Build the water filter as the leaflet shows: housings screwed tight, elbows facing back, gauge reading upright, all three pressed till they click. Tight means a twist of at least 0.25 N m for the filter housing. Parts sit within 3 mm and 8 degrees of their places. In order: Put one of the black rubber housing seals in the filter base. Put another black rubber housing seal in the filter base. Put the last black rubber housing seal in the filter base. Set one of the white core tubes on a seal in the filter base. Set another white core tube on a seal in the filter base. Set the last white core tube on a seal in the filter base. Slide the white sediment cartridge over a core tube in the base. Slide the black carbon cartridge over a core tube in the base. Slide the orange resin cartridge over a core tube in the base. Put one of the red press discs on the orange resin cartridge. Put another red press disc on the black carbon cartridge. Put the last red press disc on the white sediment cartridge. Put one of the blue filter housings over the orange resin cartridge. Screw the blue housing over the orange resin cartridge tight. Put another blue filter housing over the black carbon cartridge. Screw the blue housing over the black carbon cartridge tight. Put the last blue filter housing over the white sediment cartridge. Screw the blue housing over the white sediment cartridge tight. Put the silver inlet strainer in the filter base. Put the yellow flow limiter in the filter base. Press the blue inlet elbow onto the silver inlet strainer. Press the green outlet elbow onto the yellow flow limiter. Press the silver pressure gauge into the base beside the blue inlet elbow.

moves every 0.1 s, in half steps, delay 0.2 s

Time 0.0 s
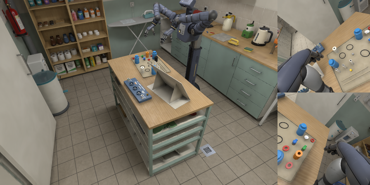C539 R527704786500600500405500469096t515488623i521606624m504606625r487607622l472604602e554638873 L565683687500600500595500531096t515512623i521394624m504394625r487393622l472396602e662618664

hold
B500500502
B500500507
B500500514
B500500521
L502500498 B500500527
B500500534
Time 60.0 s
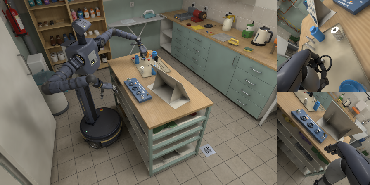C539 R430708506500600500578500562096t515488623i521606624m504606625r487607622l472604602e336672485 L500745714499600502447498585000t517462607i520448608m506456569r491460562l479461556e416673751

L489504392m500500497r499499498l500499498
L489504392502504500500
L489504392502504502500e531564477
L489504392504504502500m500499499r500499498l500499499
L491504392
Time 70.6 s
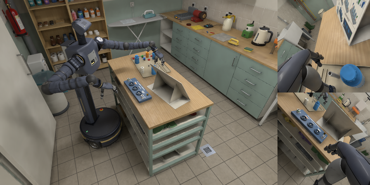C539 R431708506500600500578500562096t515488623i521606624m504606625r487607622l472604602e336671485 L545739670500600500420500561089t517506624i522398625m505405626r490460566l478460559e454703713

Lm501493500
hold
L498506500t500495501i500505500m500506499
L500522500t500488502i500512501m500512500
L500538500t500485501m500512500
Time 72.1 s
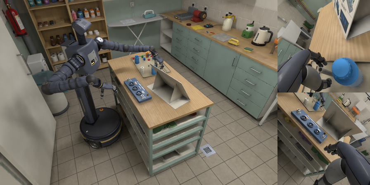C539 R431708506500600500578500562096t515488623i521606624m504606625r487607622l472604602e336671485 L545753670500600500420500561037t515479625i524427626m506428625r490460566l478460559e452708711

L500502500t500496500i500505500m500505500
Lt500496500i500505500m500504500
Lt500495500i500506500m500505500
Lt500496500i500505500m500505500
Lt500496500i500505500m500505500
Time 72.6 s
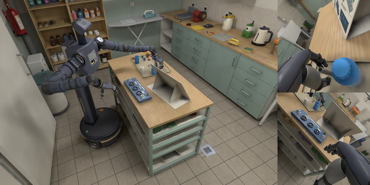C539 R431708506500600500578500562096t515488623i521606624m504606625r487607622l472604602e336671485 L545753670500600500420500561023t515473624i524435626m506434625r490460566l478460559e452709711

L500500500t500496500i500506500m500505500
Lt500496500i500506500m500505500
Lt500495500i500506500m500505500
Lt499495500i500506500m500505500
L500500500t500499500m500501500
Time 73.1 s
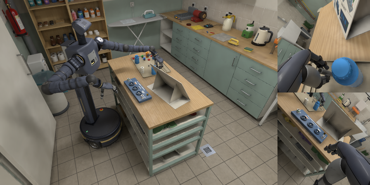C539 R431708506500600500578500562096t515488623i521606624m504606625r487607622l472604602e336671485 L545753670500600500420500561010t516468625i524444626m506442626r490460566l479460559e452709711

Lt500493498i499503498m500503498r500500499
L500494500t501487495i498504497m500505496r500500497l500500498
L500470500t502484494i498505497m500506496l501500497
L500440500t501486495i499506497r500500497
L500412500t501488496i499508497m499507497r500500497l501499498
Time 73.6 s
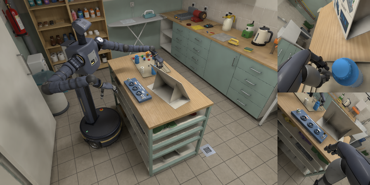C539 R431708506500600500578500562096t515488623i521606624m504606625r487607622l472604602e336671485 L545751670500600500420500561006t516465624i523445625m506443625r490460563l479460557e452708711

L496398498r500500497l500500498
L488394491r500500497l500500498
L473402479
L452424460r500499497l500499498
L433452443500502502500e491492520
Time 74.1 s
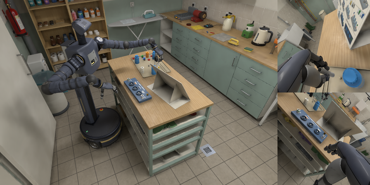C539 R431708506500600500578500562096t515488623i521606624m504606625r487607622l472604602e336671485 L542725668500600500420500560005t516465624i524445625m505443625r490460559l479460554e454699714

L423484435
L419506432500502502500r499499499l500499498
L417520430498502502500
L417524430498504502500
L417524432r500499499
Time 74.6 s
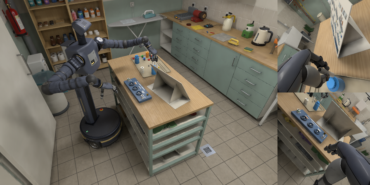C539 R431707506500600500578500562096t515488623i521606624m504606625r487607622l472604602e336672485 L522721651500600500421500562005t516465624i524446625m505443625r490459557l478458551e451701719

L417524432
L419524430500502502500
L419524432
L419524432498502502500
L417524432498504502500
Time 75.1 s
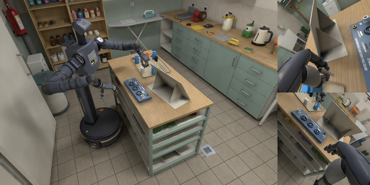C539 R431708506500600500578500562096t515488623i521606624m504606625r487607622l472604602e336672485 L499727632499600500422499563005t516465624i524446625m505443625r490458556l478458551e449708716

L417524432
L419522432500502502500
L421522434500502502500
L427520439
L442516453500502500500
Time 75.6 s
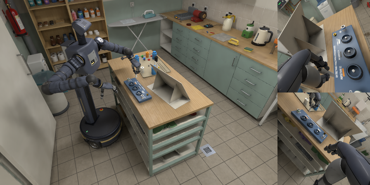C539 R431708506500600500578500562096t515488623i521606624m504606625r487607622l472604602e336672485 L477734614498600499424499565005t516465624i524446625m505443625r490458556l478458551e451717704

L461510468
L481506485
L496502496
hold
hold
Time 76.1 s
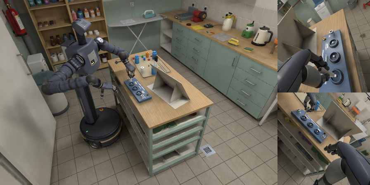C539 R430708506500600500578500562096t515488623i521606624m504606625r487607622l472604602e336672485 L468736606498600499424499565005t516465624i524446625m505443625r490458556l478458551e451721697

hold
L500514500500500498500e496500508
L498528500500500494500
L498530500
L498522500
L500518500
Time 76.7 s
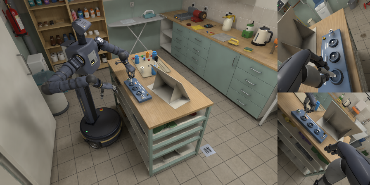C539 R431708506501600500578500562096t515488623i521606624m504606625r487607622l472604602e336672485 L468740606500600499424501565005t516465624i524446625m505443625r490458556l478458551e450722698

L500516500
hold
hold
hold
L500508500t500494498i499504499m500503499
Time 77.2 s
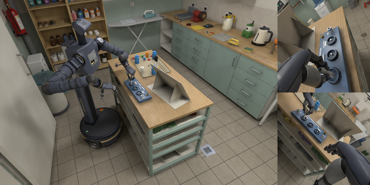C539 R431708506500600500578500562096t515488623i521606624m504606625r487607622l472604602e336672485 L468744606500600499424501565005t516465624i524446625m505443625r490458556l478458551e448723699

L500516500t500499500i500501500m500501500
L500514500t500501500i500499500m500499500
Lt500502500i500497500m500497500
Lt500503500i500496500m500496500
L500496500t500508500i501488500m500491500r500501502l500501501
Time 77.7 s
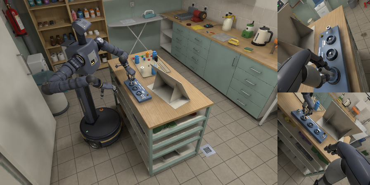C539 R431708506500600500578500562096t515488623i521606624m504606625r487607622l472604602e336672485 L468746606500600499424501565009t516467624i525444625m505442625r490458556l478458551e448724700

L500474502t500510500i500487500m500489500r500503503l501503503
L504450508t500507500i499490500r500501506l501502505
L525444529m501496500r500500504
L550454554r500500503l500500502
L567472573500498500500r500500502l500500502
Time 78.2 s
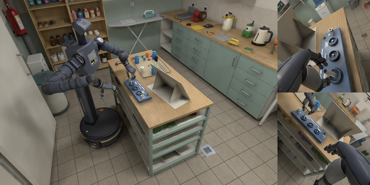C539 R430708506501600500578500562096t515488623i521606624m504606625r487607622l472604602e336672485 L470738609500600499424501565032t516477624i524430625m506430625r490460561l479461555e450720701

L574490581r500500502
L574496583500498500500r500500502l500500502
L574496583500498500500r500500502
L576496583500498500500r500500502l500500502
L576498583500498500500e482464547
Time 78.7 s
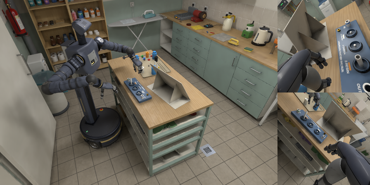C539 R431707506501600500578500562096t515488623i521606624m504606625r487607622l472604602e336672485 L489734630500600499423501564032t515477624i524429625m506429625r490460564l478461558e446711718

L576498583500498500500l501500501
L574496583500498500500
L574496581500496500500
L576496581
L576498581
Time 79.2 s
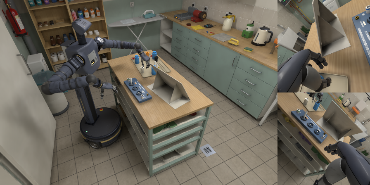C539 R431707506501600500578500562096t515488623i521606624m504606625r487607622l472604602e336672485 L510733652500600499422500563032t515477624i524429625m506429625r490460566l479461560e442703728

L574496583502498498500
L574496583
L574498581500498500500
L572506577500498500500
L563516569502498500500
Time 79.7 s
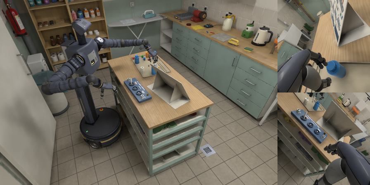C539 R430707506501600500578500562096t515488623i521606624m504606625r487607622l472604602e336672485 L530732674500600499421500561032t515477624i524429626m506429625r490460566l479461560e444700727

L542530546
L519540519
L504530506
hold
hold
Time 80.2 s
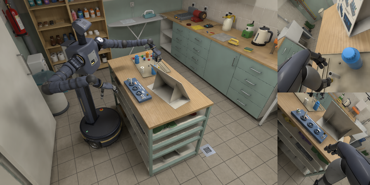C539 R431708506500600500578500562096t515488623i521606624m504606625r487607622l472604602e336672485 L540739685499600500421500561032t515477624i524429625m506429625r490460566l479461560e447702723

hold
L500518500
L500536500
L500548500
L500550502
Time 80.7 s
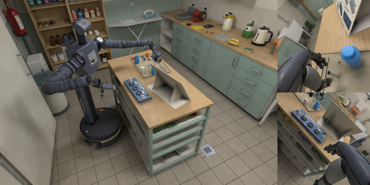C539 R430708506500600500578500562096t515488623i521606624m504606625r487607622l472604602e336672485 L540743685500600500421500561032t515477624i524429626m506429625r490460566l479461560e447703722

L500542500
L500530500
L500514500
L498504500
hold
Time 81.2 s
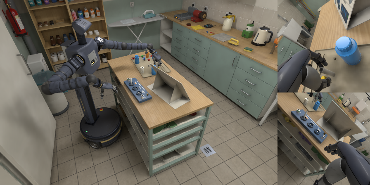C539 R431708506500600500578500562096t515488623i521606624m504606625r487607622l472604602e336672485 L540753685500600500421500561032t515477624i524429625m506429625r490460566l479461560e446707721

hold
L502502500t500497500i500505500m500504500
L502504498t500496500
Lt499496500i500506500m500504500
Lt499496500i500506500m500504500
Lt500497500i500506500m500504500
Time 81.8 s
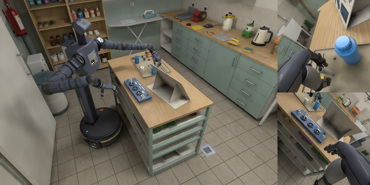C539 R431708506500600500578500562096t515488623i521606624m504606625r487607622l472604602e336672485 L540753684500600500421500561026t516474624i524434626m506433625r490460566l479461560e446707721

Lt500496500i500506500m500504500
Lt500496500i500506500m500504500
Lt500496500i500506500m500504500
Lt500496500i500506499m500505500
L500496500t500496500i500506499m500505500
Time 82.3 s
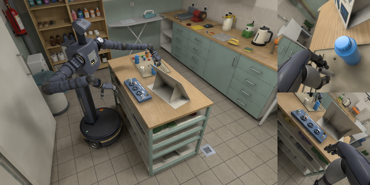C539 R431708506500600500578500562096t515488623i521606624m504606625r487607622l472604602e336672485 L540753684500600500421500561012t515468624i524443626m506439625r490460566l479461560e446707721

L500476500t500499500i499501500m500500499
L500452500t501493498i499502499m500502498r500500499l500500499
L498424498t501488496i498504498m499504498r500500497l500500497e505468514
L494406490t501488496i499505498m499505498
L483404477t501492497r500500497l501500497
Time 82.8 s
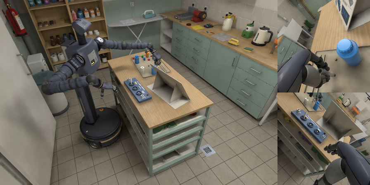C539 R431708506500600500578500562096t515488623i521606624m504606625r487607622l472604602e336672485 L540746684500600500421500561007t515466624i524447625m506441625r490460565l479461559e447703723

L474412459t501493498m500505498r500500497
L461432440l501499498
L453456424t501491497m500506497r500500497l500500498
L446478416500502502500t501489496i498504498l500500498
L444492412t501488496i498505498m500507497r500499497l500500498
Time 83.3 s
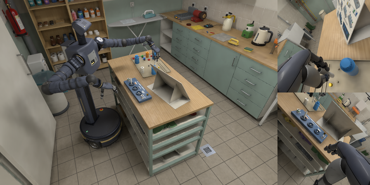C539 R431708506500600500578500562096t515488623i521606624m504606625r487607622l472604602e336672485 L533724674500600500420500561006t515465624i524448625m506441625r490460561l479460555e448698725

L444500410498502500500l500499498
L444504412498504500500
L442502413r500499498l500499499
L442500411500502502500e517510471
L444500410e520510465
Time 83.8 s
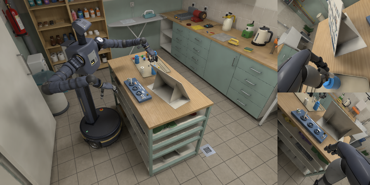C539 R431708506500600500578500562096t515488623i521606624m504606625r487607622l472604602e336672485 L518723650500600500422500562004t515464623i523449625m506441625r490459557l479460552e449702721

L444502412500502502500m500508497r499498499l500499499e522514459
L444502412
L444502412500502500500
L444502412500502500500
L442502413t500491498i500503500m499507497
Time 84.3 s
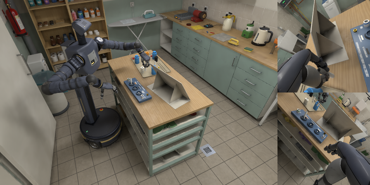C539 R431708506500600500578500562096t515488623i521606624m504606625r487607622l472604602e336672485 L503723626499600500423499563004t515464623i523449625m507441625r490457556l478458551e455705709

L442500411500502500500t500492498i500502500
L444500410t500493498
L444502412500502500500m500506497
L444510416i500501499
L453530428498502502500t500491497i500502499m500507497
